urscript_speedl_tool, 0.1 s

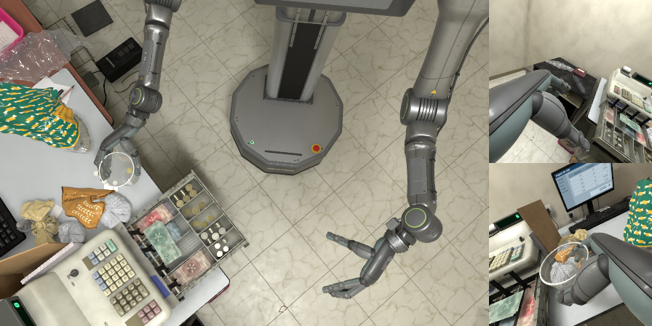R -389 1140 235, 9 55 -83, -99 -2 -12, 84, tips 18 7 148, 25 113 150, 5 106 149, -15 105 144, -33 107 129. L 223 1004 -34, -82 57 8, 10 0 99, 114, tips 18 13 147, 25 -125 148, 5 -124 149, -15 -125 145, -33 -123 122. Camera 1278, 0 97 23, 100 0 0

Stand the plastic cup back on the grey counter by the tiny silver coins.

speedl(in_tool([-0.066, 0.010, 0.041, -0.15, 0.03, 0.04]), a=5) # right
rq_move(99) # right
set_thumb([0.000, 0.000, 0.000]) # right
set_index([0.000, 0.000, 0.000]) # right
set_middle([0.000, 0.000, 0.000]) # right
set_ring([0.000, 0.000, 0.000]) # right
set_little([0.000, 0.000, 0.000]) # right
speedl(in_tool([0.000, 0.000, 0.000, 0.00, 0.00, 0.00]), a=5) # left
rq_move(0) # left
set_thumb([0.000, 0.000, 0.000]) # left
set_index([0.000, 0.000, 0.000]) # left
set_middle([0.000, 0.000, 0.000]) # left
set_ring([0.000, 0.000, 0.000]) # left
set_little([0.000, 0.000, 0.000]) # left
